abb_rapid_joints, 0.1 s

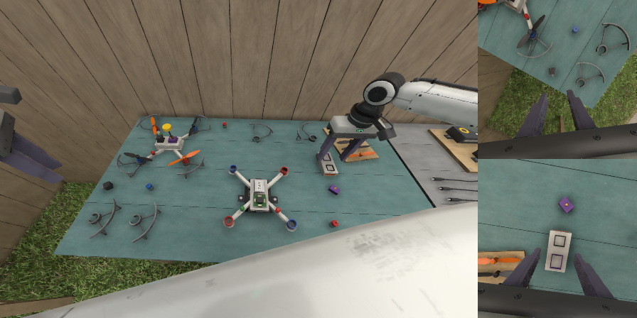R joints 75 78 -84 104 85 -82 -138, 406 -424 54, 0 0 -100, 26 97 0, 71. L joints 93 67 -87 93 92 -96 -41, 467 403 162, 0 0 -100, -92 -39 0, 42. Torso joints 354. Base. Camera 142 -17 514, 58 -14 -80, -23 -97 0
T_ROB_R: MoveAbsJ [74.8,77.7,-84.5,104.2,84.6,-82.0,-138.4], vmax, fine, tool0;
T_ROB_R: g_MoveTo 70.8;
T_ROB_L: MoveAbsJ [93.1,66.6,-86.6,92.8,91.7,-96.1,-40.9], vmax, fine, tool0;
T_ROB_L: g_MoveTo 41.6;
Set_torso [354.1];
Set_base [0.0,0.0,0.0];

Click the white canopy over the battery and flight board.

T_ROB_R: MoveAbsJ [73.3,77.1,-85.1,103.6,83.7,-80.0,-138.2], vmax, fine, tool0;
Set_base [-0.1,0.0,0.0];
